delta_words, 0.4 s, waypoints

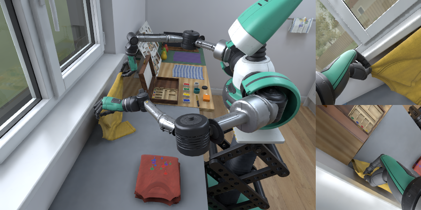R -183 546 1141, -71 70 9, 70 71 -7, 0, tips 14 36 124, 21 48 125, 8 50 126, -12 47 122, -28 49 109. L -230 573 766, -58 81 7, 81 58 -10, 0, tips 15 -45 121, 16 -58 126, 5 -57 126, -12 -50 122, -28 -52 109. Base. Camera 783, 2 56 83, 100 -4 0

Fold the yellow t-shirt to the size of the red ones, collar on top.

R left 7 down 1 tipaway 0t505533484i498482490m497489494r500500500l500500500 L left 5 down 3 tipleft 1t504475487i504522491m500511495r500499500l500499500
